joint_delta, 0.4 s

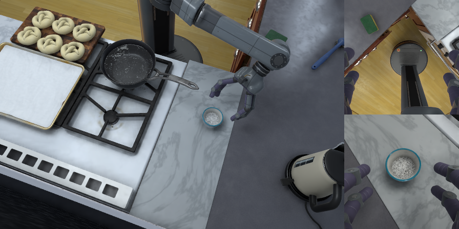R joints 88 2 -103 37 -117 99 26, 775 -132 95, 9 -63 -77, -99 -14 0, 104, tips 22 -61 176, 22 63 176, -22 63 176, -22 -63 176. L joints 143 44 -119 97 -53 98 -44, 506 129 439, 0 0 -100, 0 -100 0, 151, tips 22 88 176, 22 -88 176, -22 -88 176, -22 88 176. Torso joints 718. Camera 1060 -547 985, -35 21 -91, 47 88 2

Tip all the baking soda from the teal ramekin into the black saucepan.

R474532488512492464504495t500499500i500494500m500494500r500505500 L500501500500500500500500
